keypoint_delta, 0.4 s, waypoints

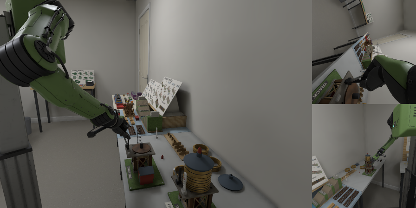R -122 352 728, 55 79 27, -29 -12 95, 0, tips 14 38 124, 16 55 126, 6 44 67, -10 38 58. Base. Camera 524, 1 26 97, 100 -3 0

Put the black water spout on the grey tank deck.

R500505502504498500504498500t501508497i501492497m500500500r500500500 B500500499
